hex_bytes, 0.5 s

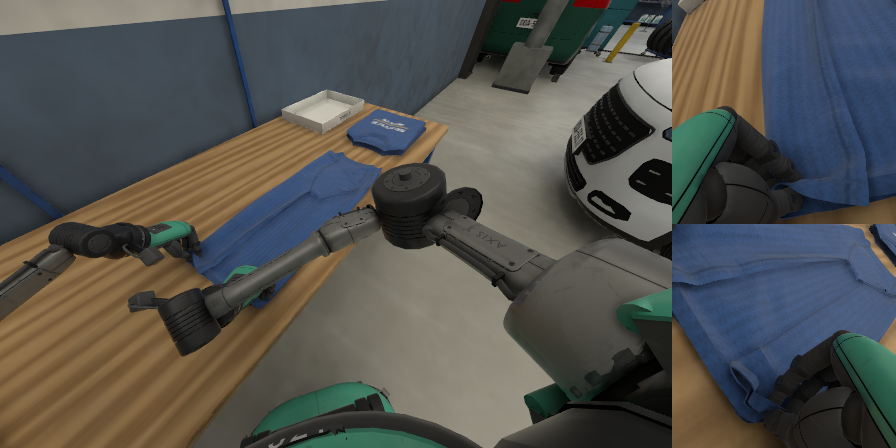R -179 493 214, 0 100 4, 15 -4 99, 0, tips 17 40 124, 22 56 124, 3 54 124, -12 52 122, -28 53 109. L -352 491 326, 1 100 4, -32 4 -95, 0, tips 14 -38 125, 22 -52 126, 1 -52 125, -13 -48 122, -27 -49 109. Base. Head -15 42. Camera 509, 2 74 67, 100 -3 0

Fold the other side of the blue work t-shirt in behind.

7D48616D485D7F77FFFFF80080080080080080080080080080080080080080080081378A6D87AF7EF803FFF800800800800800800800800800800800800800800800800800800800800
